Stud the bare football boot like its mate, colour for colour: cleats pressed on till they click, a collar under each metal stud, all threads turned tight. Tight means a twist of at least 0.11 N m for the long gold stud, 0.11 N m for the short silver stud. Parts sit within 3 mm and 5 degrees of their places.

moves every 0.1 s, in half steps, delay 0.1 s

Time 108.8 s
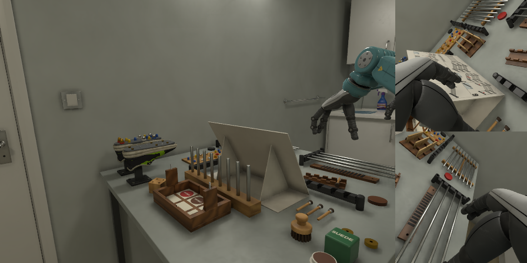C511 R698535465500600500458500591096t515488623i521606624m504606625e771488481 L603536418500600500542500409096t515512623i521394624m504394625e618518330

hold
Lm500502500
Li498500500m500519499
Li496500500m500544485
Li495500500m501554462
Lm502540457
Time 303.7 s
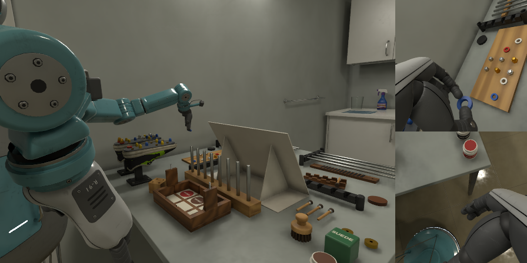C511 R461544314442565548571570492096t515488623i521606624m504606625e419514245 L485551532500600500502500400008t518470607i518438608m506455563e420518476

L460498473501492488500
L443498465502488478500t500496497i501506498
L436494459501486470500t500495496i501507497
L434496457501482468500t500494496i501508496
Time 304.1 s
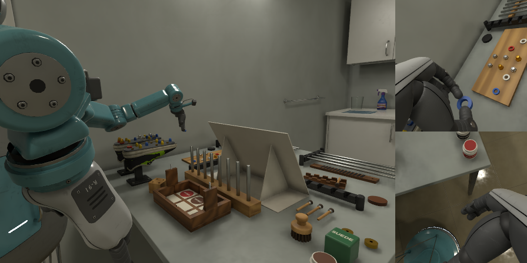C511 R461544314442565548571570492096t515488623i521606624m504606625e419514244 L477550526512599502508501400008t518469607i518438608m506455563e410524476

L434496457503482468500t500493496i502509495e416554475
L436500455505482467500t500492496i502511495
L438504457506484471500t500491495i502512494
L455520470502490482500
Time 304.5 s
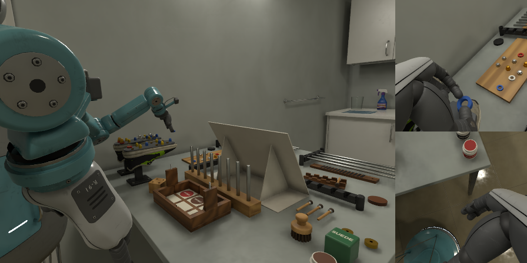C511 R461544314442565548571570492096t515488623i521606624m504606625e419514244 L464549517534594508521501402008t518469606i518438608m506455563e392537471

L477534484499496492500
L494528495t500492496i502510495
Lt500496497i501507496
Lt500497498i501506497
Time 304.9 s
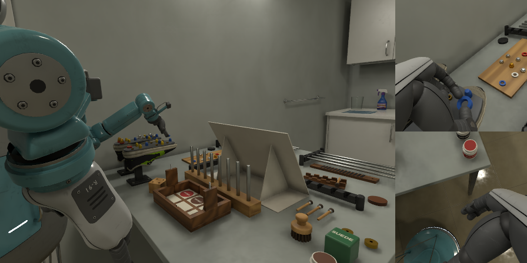C511 R461544314442565548571570492096t515488623i521606624m504606625e419514244 L460554514540591510524500403008t518469606i518438609m506455563e384544465

hold
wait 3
L500500502
hold
L500500502
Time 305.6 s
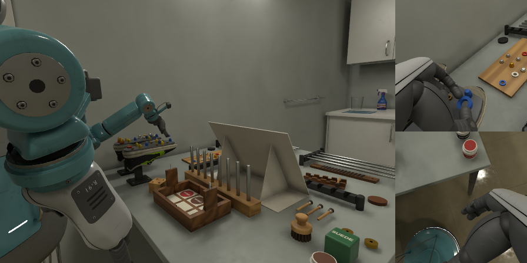C511 R461544314442565548571570492096t515488623i521606624m504606625e419514244 L460554514539591510524500403008t518469606i518438608m506455563e385544465

hold
hold
L498508500499500508500
L498516500498500518500
L498520500496500524500
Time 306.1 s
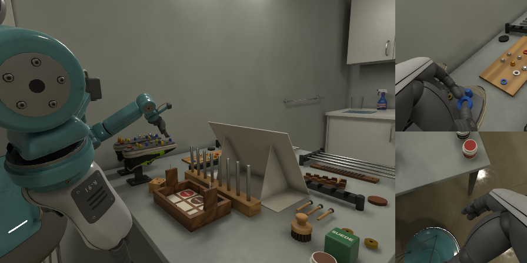C511 R461544314442565548571570492096t515488623i521606624m504606625e419514244 L459555514536593509524500403008t518469606i518438608m506455563e385544466

L498518498496498522500
L498518498497498514500
L500516500
L500514500
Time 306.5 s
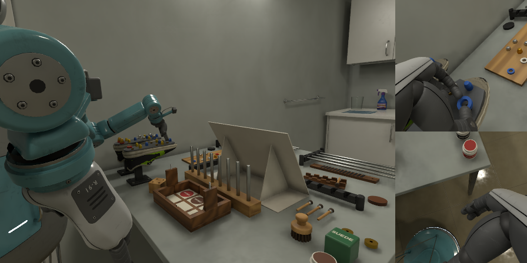C511 R461544314442565548571570492096t515488623i521606624m504606625e419514244 L459559514523597507525501403008t518469606i518438608m506455563e388540468

L500510500e494496500
L500508500e494496500
L500506500
L500508500
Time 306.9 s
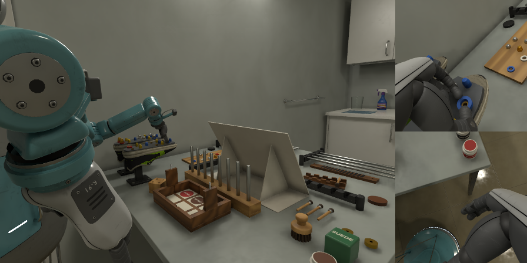C511 R461544314442565548571570492096t515488623i521606624m504606625e419514244 L459561514523597507525501403008t518469606i518438608m506455563e387540468

L500506500
L500504500
hold
hold
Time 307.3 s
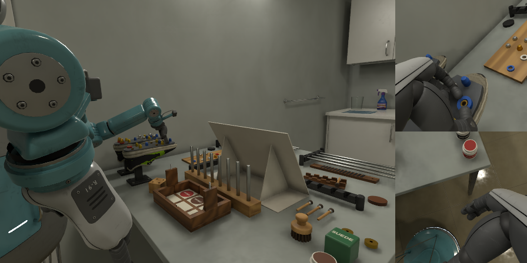C511 R461544314442565548571570492096t515488623i521606624m504606625e419514244 L459562514524597507525501403008t518469606i518438608m506455563e387541468

hold
Lt500498499i501504498
Lt500499499i500502499
Lt500501500i500499500
Lt500502500
Lt500503500i500498500
Lt500503500i500497500
Lt499505500i499494500m500501504
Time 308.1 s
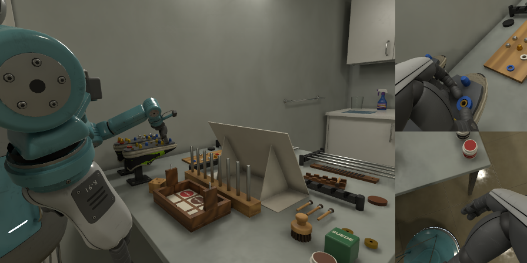C511 R461544314442565548571570492096t515488623i521606624m504606625e419514244 L459562514523597507525501403011t518472606i518436608m506455563e387541468

Lt499503500m500502507
Li499497499m500502507
Li500499499m500500506
L500496500m500499504
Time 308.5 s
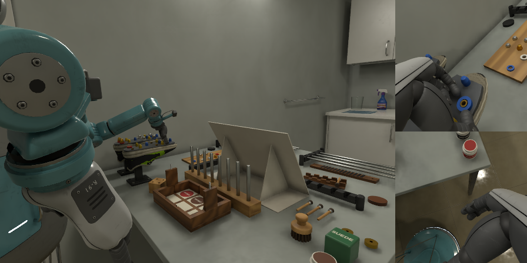C511 R461544314442565548571570492096t515488623i521606624m504606625e419514244 L459562514524597507525501403016t517475606i517431608m506457570e387541468

L500478500m500499503
L504456502500502500500t500501500i500499500
L519446508498510504500m500500501
L535448515497520510500
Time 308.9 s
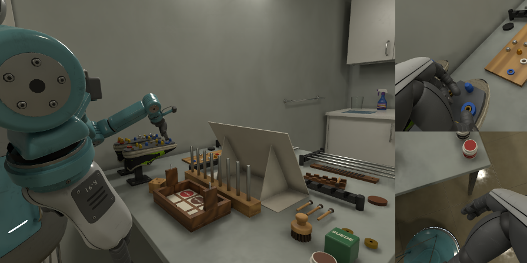C511 R461544314442565548571570492096t515488623i521606624m504606625e419514244 L459556515523597507524501403017t517476606i517430608m506456574e388539469

L548460522497528514500
L552472524499532516500
L554480524499534516500
L556482523499534516500
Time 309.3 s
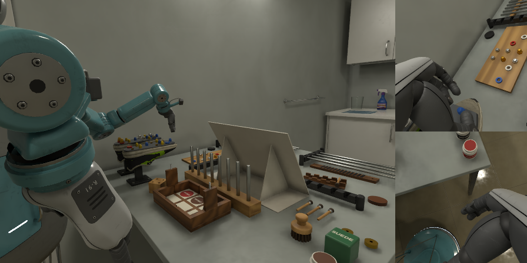C511 R461544314442565548571570492096t515488623i521606624m504606625e419514244 L469549519514599501503501400018t517476606i517430608m506456574e397532474

L556484523501534516500
L554486522503534514500
L550492522503526510500e550480504
L544496518503518508500
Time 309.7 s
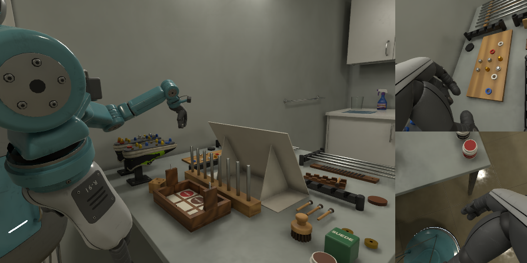C511 R461544314442565548571570492096t515488623i521606624m504606625e419514244 L480546523503600499479500402018t517476606i517430608m506456574e407524477

L529500512
hold
hold
hold
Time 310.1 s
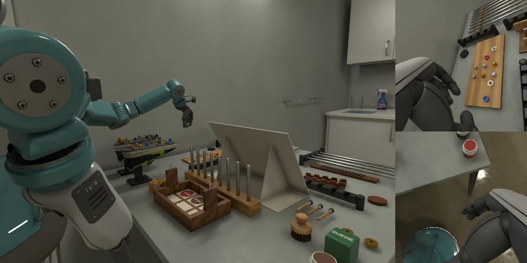C511 R461544314442565548571570492096t515488623i521606624m504606625e419514244 L485546525500600500474500404018t517476606i517430608m506456574e414522477

hold
B499503499
B496510496
B493521492
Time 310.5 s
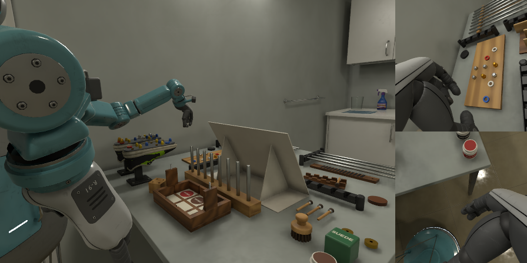C511 R461544314442565549571570492096t515488623i521606624m504606625e419514245 L485545526500600501473501404018t517476606i517430608m506456574e414522477

B489532488
B486541484
B483549481
B481555479
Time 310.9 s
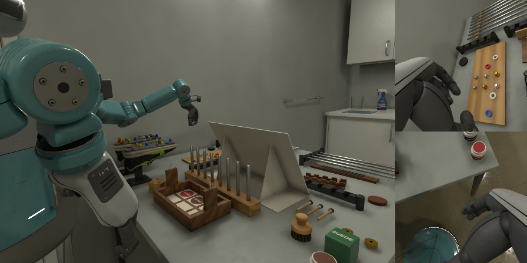C511 R461544326444565551571570489096t515488623i521606624m504606625e416514256 L493545537500600500470500405018t517476606i517430608m506456574e419522489

B480559477
B480561476
B480561476
B480560477
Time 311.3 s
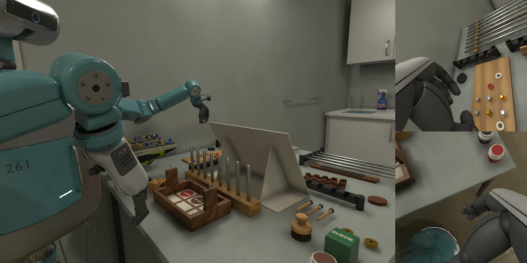C511 R460544347448565555570570484096t515488623i521606624m504606625e411514280 L508546555500600500463500407018t517476606i517430608m506456574e430522512

B481556478
B483550480
L500498498 B485543483
B488534487
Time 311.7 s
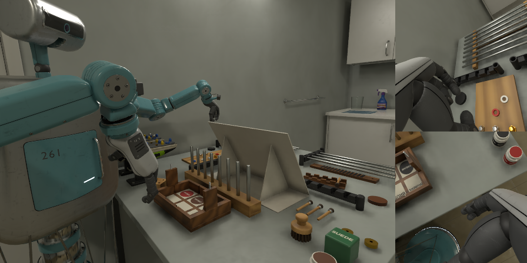C511 R462544367451565558569570479096t515488623i521606624m504606625e408514303 L522546571500600500457500410018t517476606i517430608m506456574e442522533

B492525491
B495514495
hold
hold
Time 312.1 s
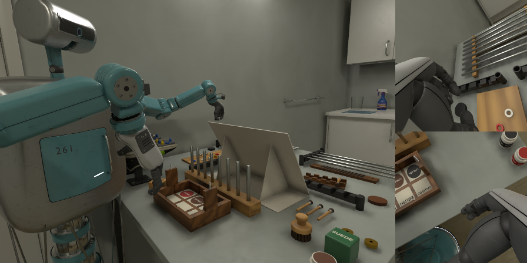C511 R463544374453565559568570477096t515488623i521606624m504606625e407514315 L528546577500600500455500411018t517476606i517430608m506456574e449522543

hold
hold
hold
hold
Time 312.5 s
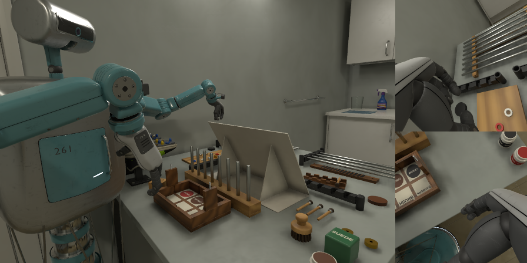C511 R463544374453565559568570478096t515488623i521606624m504606625e407514314 L528546577500600500455500411018t517476606i517430608m506456574e448522543

hold
hold
Le496488504
Le491474509
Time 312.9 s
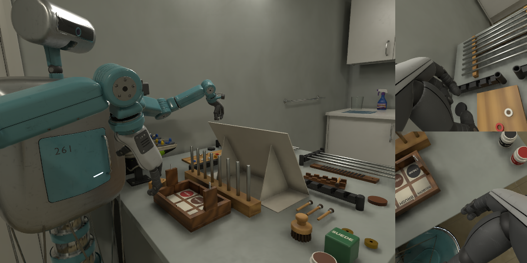C511 R462544374453565559568570478096t515488623i521606624m504606625e407514314 L528545577500600500455500411018t517476606i517430608m506456574e448522543

Le489470509
Le489474507
Le491474507
hold
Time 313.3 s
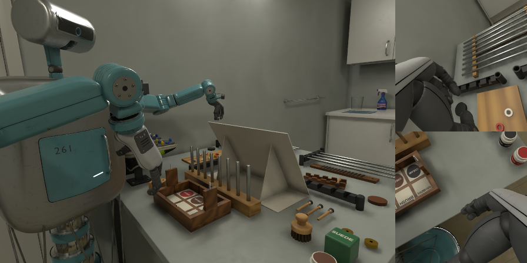C511 R462544374453565559568570478096t515488623i521606624m504606625e407514314 L528545577500600500455500411018t517476606i517430608m506456574e446517544

hold
hold
hold
L504522506500504500500
L511548509500510500500e502526496
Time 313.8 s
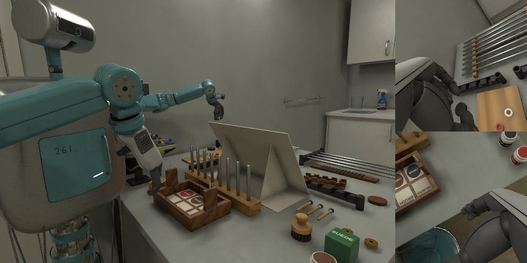C511 R462544374453565559568570478096t515488623i521606624m504606625e407514314 L528545577500600500455500411018t517476606i517430608m506456574e446515545

L513570513500522500500e497550492
L515582513500532500500e497556490
L513588511500538500500e491544493
L513590511500540500500
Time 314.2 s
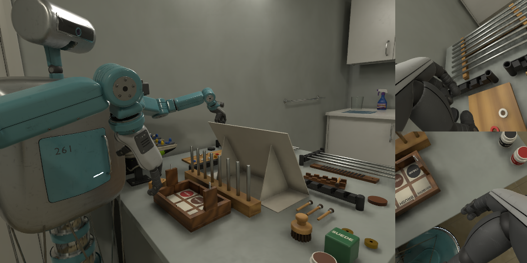C511 R462544374453565559568570478096t515488623i521606624m504606625e407514314 L530558579500600500443500418018t517476606i517430608m506456574e445523544

L513590511500540500500
L513590511500540498500
L513590511498538498500
L513586511498534498500
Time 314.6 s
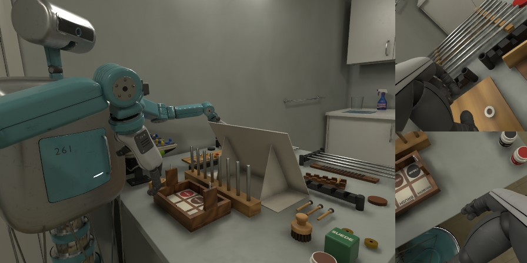C511 R462544374453565559568570478096t515488623i521606624m504606625e407514314 L533577581500600500421500438018t517476606i517430608m506456574e445528542

L513570511500524500500
L511554511502514500500
L508528505
L502510502
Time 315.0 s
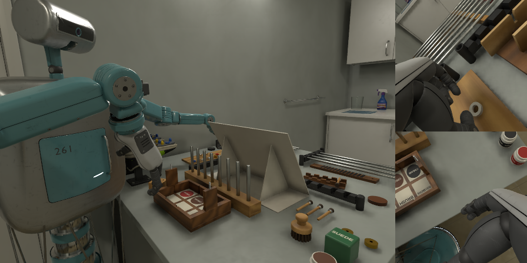C511 R462544374453565559568570477096t515488623i521606624m504606625e407514314 L536593583500600500412500453018t517476606i517430608m506456574e452532538

hold
hold
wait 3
L500500498
hold
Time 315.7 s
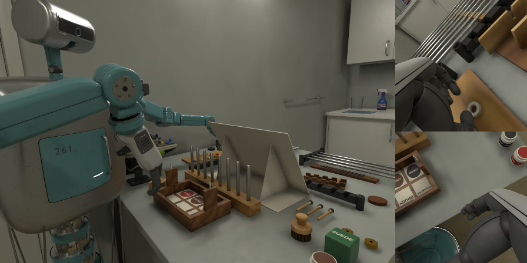C511 R462544374453565559568570478096t515488623i521606624m504606625e407514314 L536594584500600500411500454018t517476606i517430608m506456574e453533538

hold
hold
L498514502
L496526502
L498528502
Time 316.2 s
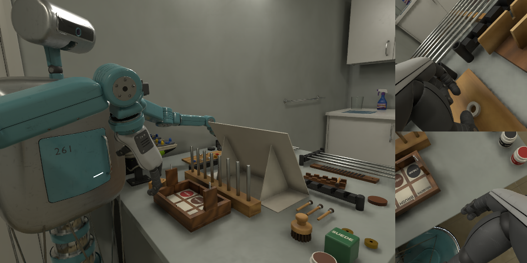C511 R462544374453565559568570478096t515488623i521606624m504606625e407514314 L536595583500600500411500454018t517476606i517430608m506456574e453533538

L500524500
L502518500
L500516500
L500510500
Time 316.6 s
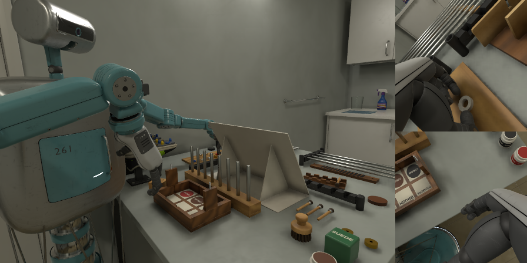C511 R462544374453565559568570478096t515488623i521606624m504606625e407514314 L536600584500600500411500454018t517476606i517430608m506456574e455535536

L500506500
hold
L500504500
Lt500497500i500502501
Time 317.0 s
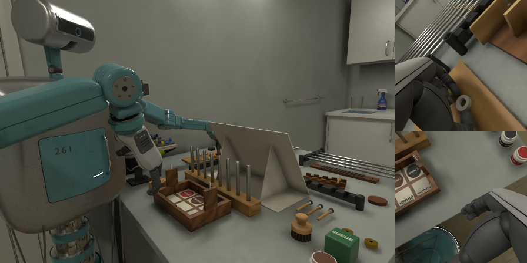C511 R462544374453565559568570478096t515488623i521606624m504606625e407514314 L536601584500600500411500454018t517476606i517430607m506456574e456536535

Lt500495500i500504501
hold
Li500505500
Li500505500
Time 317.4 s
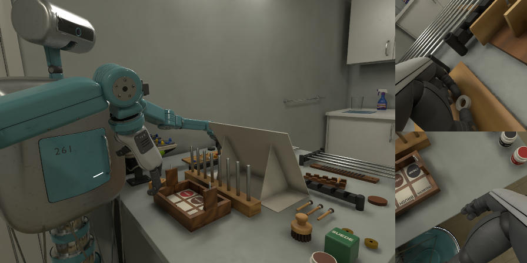C511 R462544374453565559568570478096t515488623i521606624m504606625e407514314 L536601584500600500411500454012t517472606i517433607m506456574e456536535

Lt500499500
Lt500498500i500504501
Lt500500499i500501500
Lt501496498i501505498m500500498
Lt501491496i502508495m500500497
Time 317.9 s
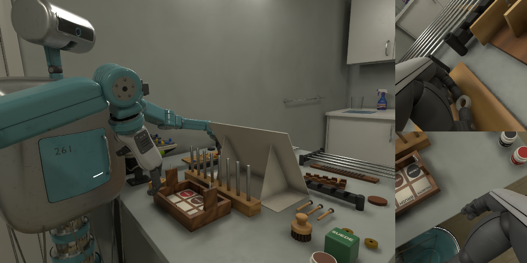C511 R462544374453565559568570478096t515488623i521606624m504606625e407514314 L536601584500600500411500454009t517471606i518437607m506456574e456536535

Lt501490496i502509495m500500497
Lt501489496i502511495m500500497
Lm500500497
Lm500500497
